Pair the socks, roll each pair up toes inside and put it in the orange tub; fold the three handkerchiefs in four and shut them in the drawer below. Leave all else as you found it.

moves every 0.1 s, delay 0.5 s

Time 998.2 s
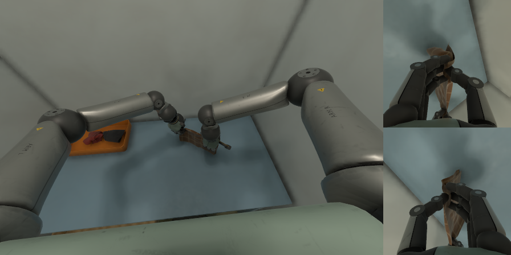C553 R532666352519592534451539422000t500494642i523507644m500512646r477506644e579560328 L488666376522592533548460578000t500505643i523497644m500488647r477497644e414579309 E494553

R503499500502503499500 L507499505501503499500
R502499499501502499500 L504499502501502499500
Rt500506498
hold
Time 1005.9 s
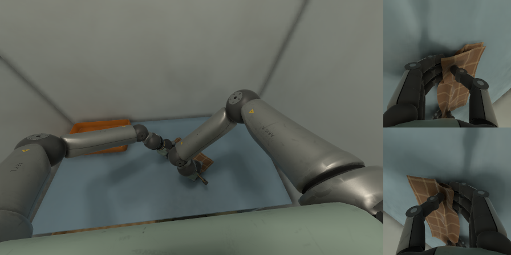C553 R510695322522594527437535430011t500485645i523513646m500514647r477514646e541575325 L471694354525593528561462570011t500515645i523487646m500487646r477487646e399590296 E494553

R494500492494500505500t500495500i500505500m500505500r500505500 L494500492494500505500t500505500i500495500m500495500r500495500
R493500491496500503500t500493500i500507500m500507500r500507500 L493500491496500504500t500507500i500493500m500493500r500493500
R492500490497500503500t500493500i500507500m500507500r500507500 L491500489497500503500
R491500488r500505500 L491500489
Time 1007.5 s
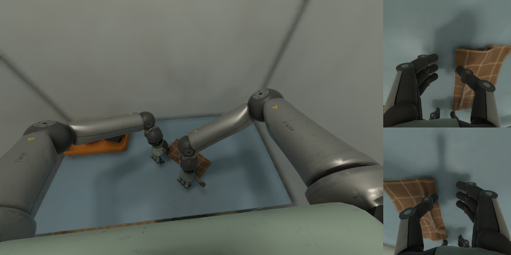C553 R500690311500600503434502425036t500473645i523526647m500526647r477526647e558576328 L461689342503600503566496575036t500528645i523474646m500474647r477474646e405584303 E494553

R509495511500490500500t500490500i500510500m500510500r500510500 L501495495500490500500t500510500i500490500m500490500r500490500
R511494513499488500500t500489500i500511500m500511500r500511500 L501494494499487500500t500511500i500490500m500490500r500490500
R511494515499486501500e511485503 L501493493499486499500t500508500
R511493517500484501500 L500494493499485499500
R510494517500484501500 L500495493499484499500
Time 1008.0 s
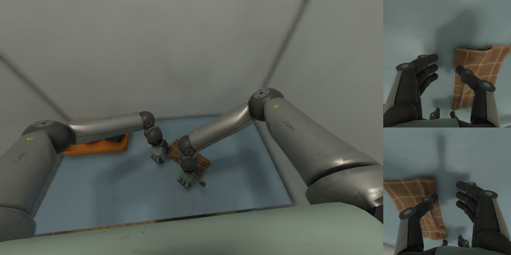C553 R500689311500600503434502425036t500473645i523526647m500526647r477526647e559575328 L461689342503600503566496575036t500528645i523474646m500474647r477474646e404583303 E494553

R508495517500484501500 L501494493499484500500
R505496517500484501500e509496500 L501495493498484500500
R504497517500484501500e510502499 L502497493499484499500
R502498517500485501500 L503498493499484498500
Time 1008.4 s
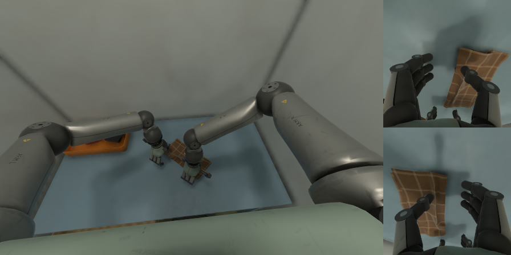C553 R504687318498600502450501414057t500462645i523537647m500537647r477537647e563569329 L461686340503600503550496587058t500538645i523463646m500463647r477463646e402584302 E494553

R501498517500485502500 L504498493499485498500
R501498517500484502500 L505497493500485499500
R501498518499484501500e500500500 L508498492500484499500
R500498518499484501500e503503499 L510498492500484498500
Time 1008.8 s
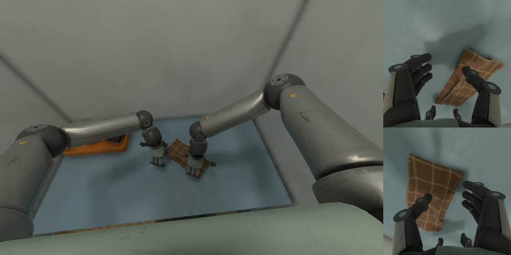C553 R507685326497600501473500404061t500460645i523539647m500539647r477539647e567565330 L461684337503600501527498596061t500540645i523461646m500461647r477461646e401585300 E494553

R501498517500484502500e500502500 L511499493500484498500
R501498516500484502500 L511499494500484498500
R500499515500484501500 L513498494500485498500
R500499514500484501500 L512498495500485498500
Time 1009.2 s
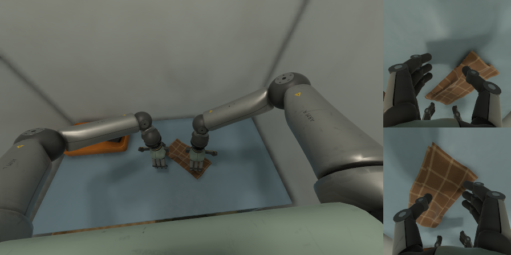C553 R508684334495600500496499400061t500460645i523539647m500539647r477539647e569564330 L463683334505600502503498600061t500540645i523461646m500461647r477461646e400587299 E494553

R500499513500485502500 L512499496500484498500
R500500511499485502500 L513500497500484498500
R499501510499484501500 L513501499500485498500
R497502510499484501500e488505500 L514503500500485498500
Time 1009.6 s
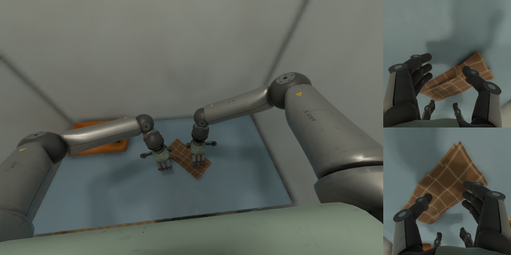C553 R508684341493600497521498402061t500460645i523539647m500539647r477539647e569564329 L467683332508600503479499598061t500540645i523461646m500461647r477461646e400590297 E494553

R495504509499484501500e489512499 L514505500500484498500
R494506508499484501500e486514499 L515506502501484498500
R494507507498485501500e484514498 L516507503501485498500
R494508506498486501500 L515507503500486499500
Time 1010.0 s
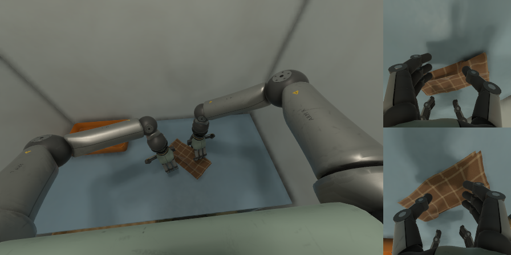C553 R508684347492600494543498410061t500460645i523539647m500539647r477539647e566562330 L473683330510599505456500590061t500540645i523461646m500461647r477461646e402592297 E494553

R494507504499488501500 L513507503500488499500
R495504503500491501500 L510505502501491499500
R497503501500494500500e490509498 L507503501501494499500
R499502500500497500500 L504501500
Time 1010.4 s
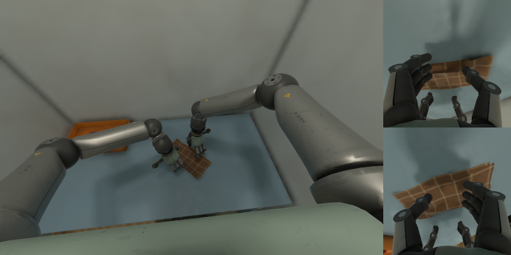C553 R506685351492599491562497422061t500460645i523539647m500539647r477539647e561565330 L478685331511599507438501578061t500540645i523461646m500461647r477461646e406596297 E494553

R500500499
L500499499500500500500
hold
L501499499
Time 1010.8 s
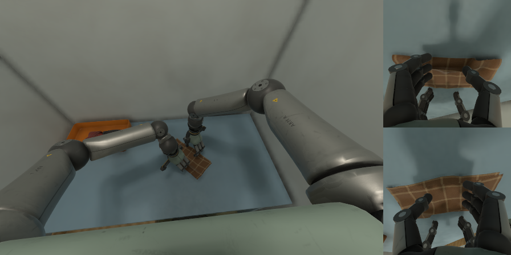C553 R504689354493599487576496436061t500460645i523539647m500539647r477539647e555568329 L484688333511599510424502565061t500540645i523461646m500461647r477461646e411600297 E494553

R503499496499500498500 L502499496499500499500
R505499494498499497500 L504499494497501497500
R507500492497499495500 L506500492495501496500
R509500491495499493500 L508501490494501494500
R508500490494499493500e482511496 L508501491494502493500
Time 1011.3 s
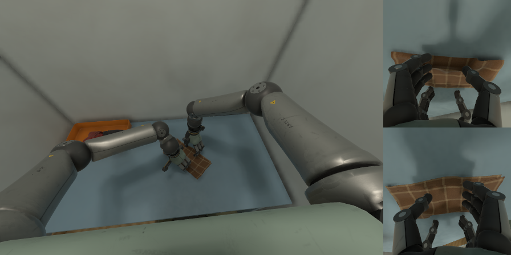C553 R503690355494599486579496439061t500460645i523539647m500539647r477539647e554570329 L486689333512599511421502562061t500540645i523461646m500461647r477461646e411600297 E494553

R506501491495499493500 L507502493494502494500
R505504492497499495500 L507504496496501496500
R504506495499499497500 L506506498498500498500
R504507496 L504507498
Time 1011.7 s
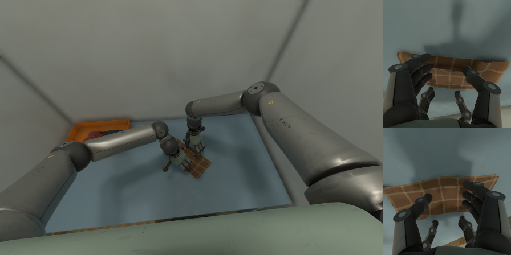C553 R505690353499599483579491440061t500460645i523539647m500539647r477539647e552570328 L487689331515599507422508562061t500540645i523461646m500461647r477461646e411601297 E494553

R503506497500500500500 L503506498
hold
Re500506498
R500499499 L501499499
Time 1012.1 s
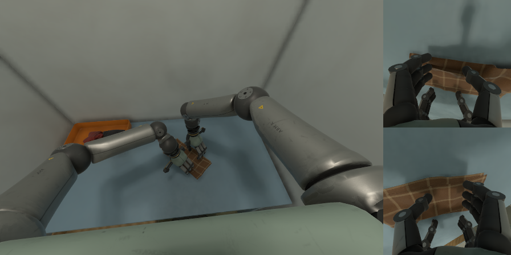C553 R508690349508597477579480442061t500460645i523539647m500539647r477539647e546573327 L491690328523597499424519563061t500540645i523461646m500461647r477461646e411602296 E494553

hold
hold
R501501498 L501500499500501499500
R500502498 L501501499
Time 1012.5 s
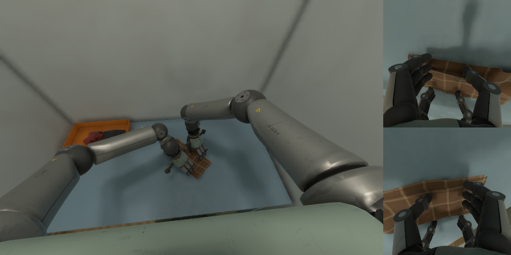C553 R509693348509597476579478442061t500460645i523539647m500539647r477539647e545575326 L492693328524597498424520562061t500540645i523461646m500461647r477461646e412603295 E494553

R500502498 L501502499
R501502498
R501501498499500500500t500498500 L500501499
hold
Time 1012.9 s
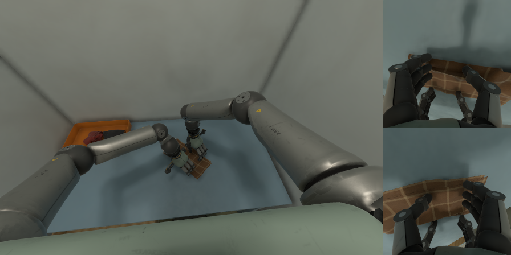C553 R509693348509597476579478442061t500460645i523539647m500539647r477539647e546577326 L492693328524597498424520562061t500540645i523461646m500461647r477461646e412603295 E494553

R502501500t500497501
R504501501 L500500499500500500500
R505501502
R505501503 L501501499
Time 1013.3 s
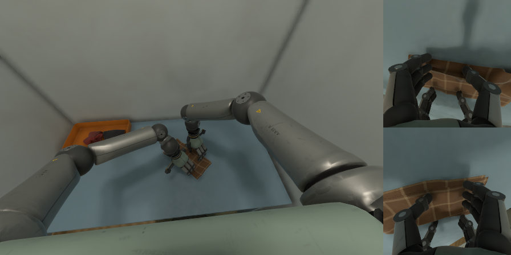C553 R509694349509597477579479442060t500461645i523539647m500539647r477539647e546577326 L493694328525597498425521563062t500540645i523461646m500461647r477461646e413604295 E494553

R505501504t500497500 Lt500501500
R505502504t500497500
R505501503 L500500499
R505501503
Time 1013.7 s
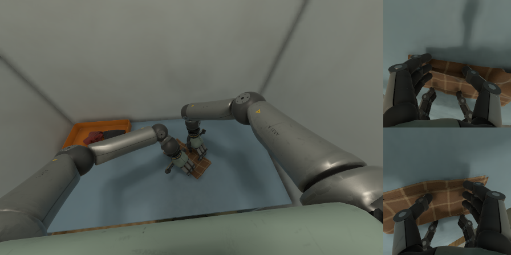C553 R509694349508597476579479442061t500461645i523539647m500539647r477539647e545577326 L492694328525597498425521563061t500540645i523461646m500461647r477461646e413604296 E494553

R506501503 L500501499t500501501
R506501503t500497501
hold
hold
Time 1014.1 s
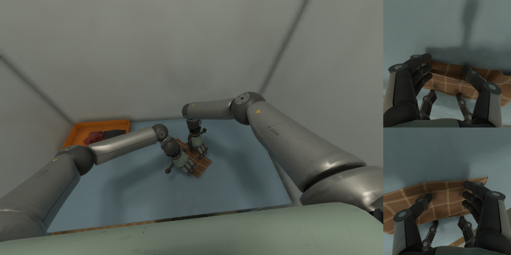C553 R510694351508597476579479443061t500460645i523539647m500539647r477539647e545577326 L493694328525597498425520563062t500540645i523461646m500461647r477461646e413604296 E494553

Lt500502500
hold
hold
R502498499t500498500 L500497500
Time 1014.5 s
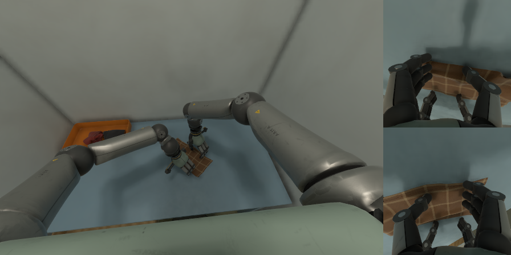C553 R512694353508597476579479443062t500459645i523539647m500539647r477539647e545577326 L493694328525597498425520563061t500540645i523461646m500461647r477461646e413604296 E494553

R501495499 L499494500
R499493500500501499500 L499492501500499500500t500501500
R497493500501501500500t500501500 L499492502501499501500t500499500
R495495501502501502500 L497495506503499503500
R492498502504501504500t500502500 L495498509504499505500
R490501503505501506500 L495500512504499506500
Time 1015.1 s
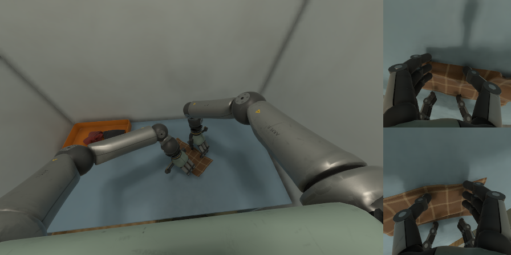C553 R512693353509597476579479442063t500458645i523539647m500539647r477539647e545577326 L492693328525597498425521563062t500541645i523461646m500461647r477461646e413604295 E494553

R491502504504501506500 L495501513504499506500
R492503504503501505500 L496503509503499505500
R494504502503500504500 L497505506503500504500
R496505500503500503500 L499505504503500503500
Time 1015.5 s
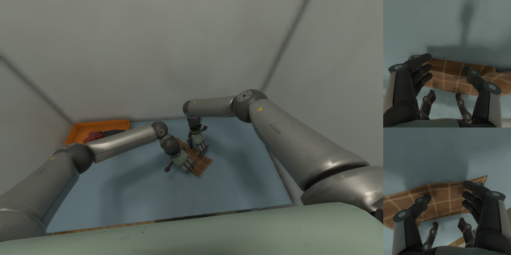C553 R510691354507597478578481441063t500458645i523539647m500539647r477539647e546575327 L491691330522598501424517562062t500541645i523461646m500461647r477461646e412602296 E494553

R497504500 L499504503
L500502500501500501500
L500500499500500501500
hold
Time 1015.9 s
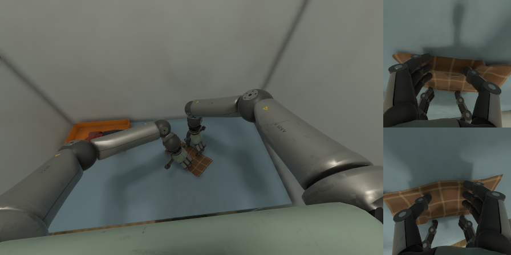C553 R505693356499599483579491439062t500459645i523539647m500539647r477539647e550575327 L488692335514599506422507562062t500541645i523461646m500461647r477461646e415601298 E494553

hold
hold
R500500498501500501500 L500500498
R499500498
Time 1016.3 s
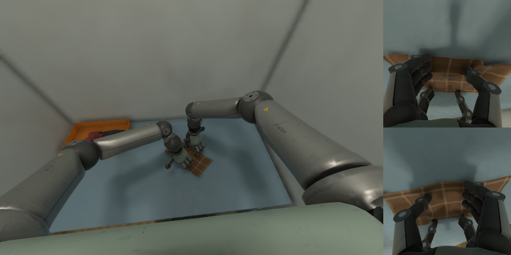C553 R504694357497599485579493439062t500459645i523539647m500539647r477539647e551577327 L488694337511599508422504562062t500541645i523461646m500461647r477461646e417601299 E494553

R500500498500500501500 L500500499501500500500
R500499499 L501500499
hold
hold
hold
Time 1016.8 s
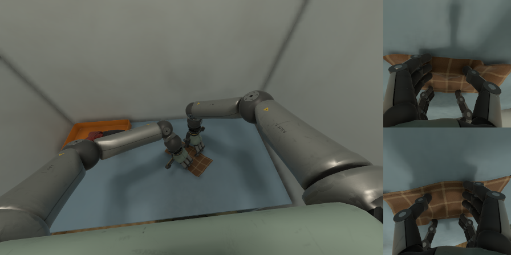C553 R504694356496599486579494439062t500459645i523539647m500539647r477539647e552577327 L488694337511599508422504562062t500541645i523461646m500461647r477461646e417601299 E494553

R500500498 L500500499
R500502498 L499502500
R500503498 L499503500
R501503498 L500502499
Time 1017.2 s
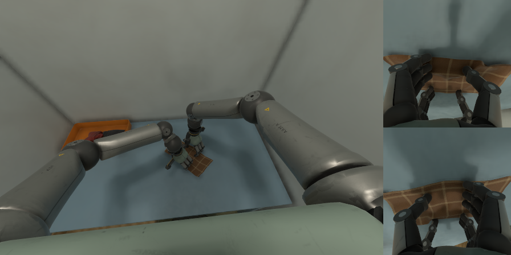C553 R504695356495599486579495439062t500459645i523539647m500539647r477539647e552577327 L488694337511599509422503562062t500541645i523461646m500461647r477461646e417602299 E494553

R501503498 L501502499
R501502498500500499500 L501502500
L501503500
Li500499501
Rt500501500 L500502500i500500501
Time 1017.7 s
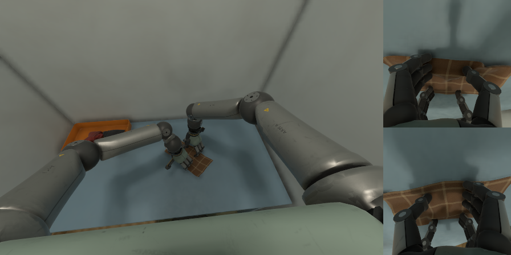C553 R504695357495599486579495439062t500459645i523539647m500539647r477539647e552577327 L488695337511599509422503562062t500541645i523461646m500461647r477461646e417602299 E494553

Rt500505500i500497500m500497500r500497500 Lt500495500i500502501m500503500r500503500
Rt500510498i500495499m500495499r500495499 L500501500500499500500t500490499i500505500m500505500r500505500
Rt500513498i500493499m500493499r500493499 Lt500487498i500507499m500507499r500507499
Rt500513498i500493499m500493499r500493499 L501502499500500500500t500487498i500509499m500507499r500507499
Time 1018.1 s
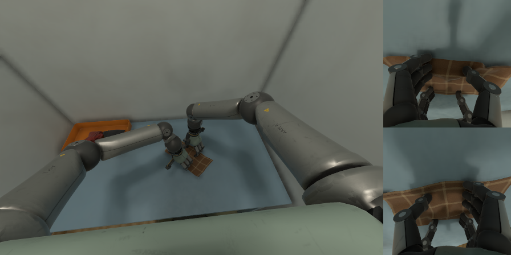C553 R504696357495599487579496439062t500460645i523539647m500539647r477539647e552578327 L488696337511599509422503562062t500541645i523461646m500461647r477461646e417602299 E494553

R502502498i500493500m500494500r500494500 Lt500490498i500509499m500507499r500507499
Rt500508499i500493500m500494500r500494500 Lt500492499i500509500m500506500r500506500
Rt500503500 Lt500497500
Ri500494500m500497500r500497500 Li500506501
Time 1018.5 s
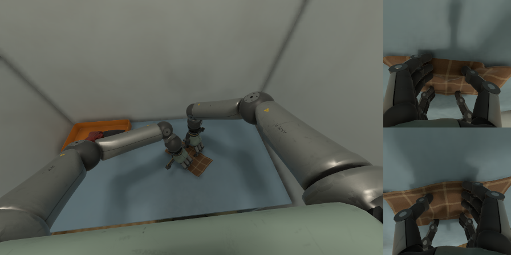C553 R504696357495599487579496439054t500464644i523537646m500536646r477536646e552578327 L488695337511599508421504562055t500536645i523462646m500464647r477464646e418602299 E494553

Rt500500501 L499502500t500501501m500502500r500502500
R499502499t500501501i500494500m500498500r500498500
hold
Rt500504500i500494500m500496500r500496500 Lt500496500i500506500m500503500r500503500
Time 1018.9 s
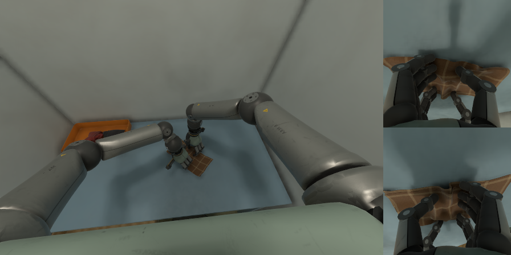C553 R504696357496599486579495439036t500475643i523532646m500529646r477529646e551578327 L488696337511599508421504562036t500525643i523469645m500472646r477472646e418602299 E494553

R500502498499500500500t500507498i500493499m500495499r500495499 L498502500t500492498i500509499m500505499r500505499
Rt500508498i500492499m500495499r500495499 L498502500501500500500t500492498
Rt500507498m500495499r500495499 Lt500492498i500509499m500505499r500505499
Rt500505499i500494500r500496500 L498502499500500500500i500507500m500504500r500504500
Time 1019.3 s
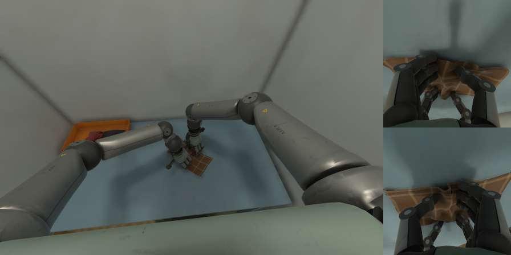C553 R504696357496599486579494439032t500476643i523529646m500526646r477526646e550578327 L488696337511599507421504562034t500526644i523470646m500474646r477474646e418602299 E494553

Rt500504499i500494500m500496500 Lt500495499i500507500m500504500r500504500
R500502499500500500500t500503500i500494500r500497500 Li500506500m500504500r500503500
Rt500503500m500497500r500497500 Lt500496500i500507500m500504500r500503500
Rt500503500i500495500m500497500r500497500 Lr500503500
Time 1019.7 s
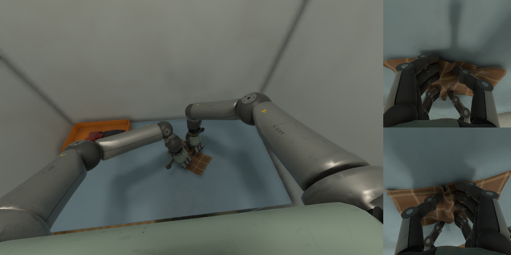C553 R504696357497599485579493439022t500482642i523524645m500521645r477521645e550578327 L488696337512599507421505562024t500519642i523475645m500478645r477478645e418602299 E494553

R499502499499499500500t500503500m500497500r500497500 L499503500500500500500t500497500i500506500m500503500r500503500
Rt500503500i500495501m500497500r500497500 L499503500500501499500t500496500i500506500m500503500r500504500
Rt500503500 L498502500m500503500
Rt500503500i500496501m500497500r500497500 Lt500496499i500506499m500503499r500503499
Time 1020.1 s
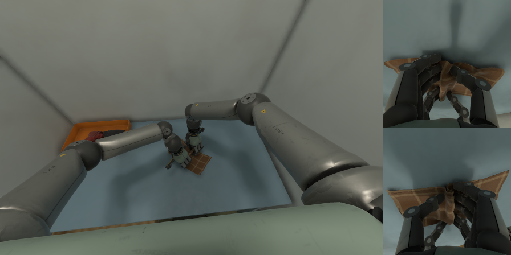C553 R504696357498599485579493439014t500486641i523520644m500517645r477518645e549578327 L488696337512599507421505562015t500515641i523480645m500482645r477482645e417602299 E494553

Rt500503500i500495500r500497500 Li500506499m500504499r500503499
R500502499499500500500i500495500m500497500 L498502500500500500500t500497499i500506499r500503500
Rt500503500i500495500m500497500r500497500 L498502500
Rt500503499i500495500m500497499 L498502500500500499500t500497499m500503500
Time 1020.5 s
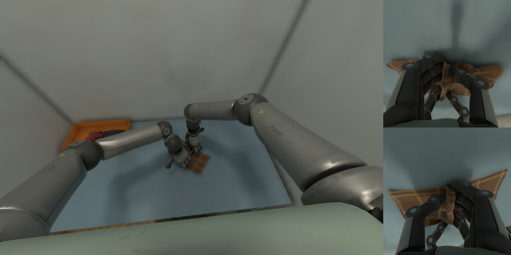C553 R504696357498599485579492439007t500489641i523517644m500514645r477514645e548578326 L489696337513599506422507562008t500511642i523483645m500485645r477486645e418602299 E494553

Rt500503499m500497499r500497499 Lt500497499i500503500m500503500r500502500
R500502499499500500500t500504499i500496500m500496499 Lm500504500
L499503499t500497499i500504500m500504499
Ri500497500 Lr500502500
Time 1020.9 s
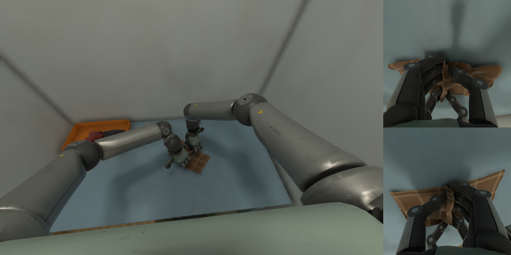C553 R504696357499599484579491439003t500492641i523513645m500512645r477511645e547578326 L488696337513599505422507562004t500509641i523487645m500487645r477489645e417602299 E494553

Ri500497500m500495499r500498500 L499502500t500496499m500504499
Rt500504498
Ri500497500 Li500504500
Rt500505498r500498500 Lt500496499m500505499
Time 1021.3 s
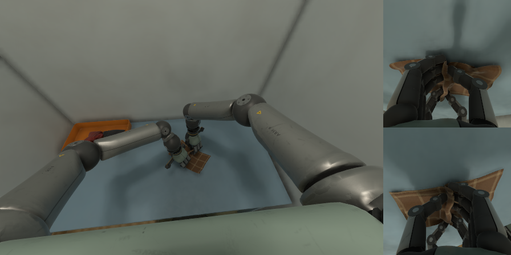C553 R504696357500599483579490439002t500492642i523511644m500512645r477509644e546579326 L488696337514599505422508562004t500509641i523488645m500487646r477490645e417602299 E494553

Ri500497500 Lr500502499
Rm500494498
R500501498500499501500i500497500 L498501500t500495498i500504499m500506498
R500497498500499502500r500498499 L498497500
R500492498501499503500 L499492500502500501500i500504499
R501486498502500503500t500505498i500498500 L500486499503500502500r500502500
R502482498503500504500t500502500i500501501m500495499r500500501 L501481498503499503500t500499500i500501500m500503499r500500501
R502481497503500505500t500499501i500502501m500497499r500502501 L501479498504499504500t500502501i500499501m500501500r500499501
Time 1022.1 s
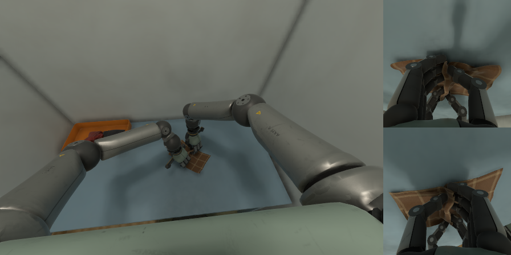C553 R504696357500599483579490439001t500493642i523509644m500512646r477508645e546579326 L488696337514599505422508562003t500509642i523489645m500488646r477491645e417602299 E494553

R502480498503501505500r500501501 L501479499505500505500
R501479498504503505500t500501500m500496499 L501480499504501505500t500501501e506483513
R500478499504504505500 L500480500504501505500m500501500e506476516
R500478498503504505500 L499478501504503505500e505474516
